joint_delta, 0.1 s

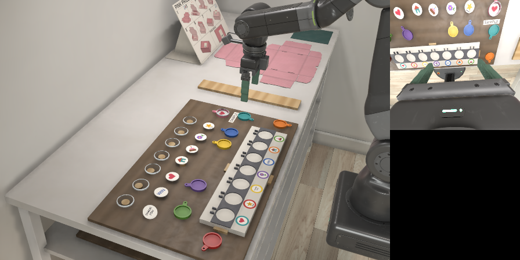R joints 10 23 87 0 70 -10, 486 -141 248, 0 0 -100, 0 -100 0, 110. Torso joints 447. Base. Camera 223 1006 886, 30 -77 -56, -93 -37 2

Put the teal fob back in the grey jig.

R506506498500497454460
